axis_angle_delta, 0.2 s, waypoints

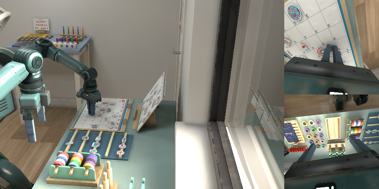R 314 -285 296, 0 0 -100, 0 100 0, 110. L 404 376 7, 0 1 -100, -71 71 0, 11. Base. Camera 576 -1168 795, 5 91 -41, 100 -5 2

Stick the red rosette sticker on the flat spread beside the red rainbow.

right position: 0.1 0.1 0.0; rotation: -0.43 0.90 -0.03 0.1
left position: 0.0 0.0 -1.0; rotation: -0.48 0.87 -0.04 0.3
base: 0.0 0.0 0.0
